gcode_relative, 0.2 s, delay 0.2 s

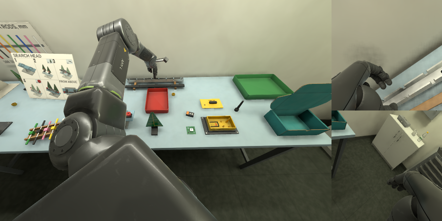R 279 -503 283, 1 1 -100, 92 -38 0, 96, tips 15 -12 123, 21 106 124, 4 106 125, -13 107 122, -28 104 102. L 530 652 68, 0 0 -100, -69 -72 0, 35, tips 15 -22 124, 24 -72 125, 6 -72 125, -10 -40 66, -21 -39 60. Base. Head 45 50. Camera 54 53 573, 44 45 -78, 70 -71 -1

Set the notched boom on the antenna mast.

T2 G91 G1 X-0.5 Y-0.2 Z-1.5 A0.0 B0.0 C0.0 S35.6
